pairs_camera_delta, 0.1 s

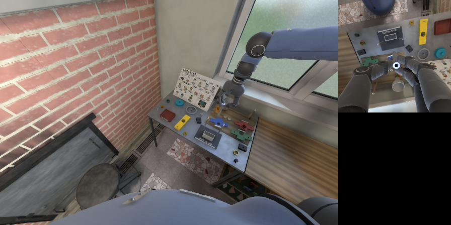R 352 -53 742, -1 60 80, -66 -61 45, 4, tips 0 -14 176, 15 13 178, -15 11 178. Base. Head 2 50. Camera 1669, -1 -64 -77

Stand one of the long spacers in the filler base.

position x=-40 y=+5 z=-26 rotation rx=-0.5 ry=+0.3 rz=+1.2 grip=-4 thumb thumb_x=+0 thumb_y=+9 thumb_z=-4 index index_x=+0 index_y=-7 index_z=-3 middle middle_x=+0 middle_y=-7 middle_z=-3 | base forward=+0 left=+0 turn_left=+0.0
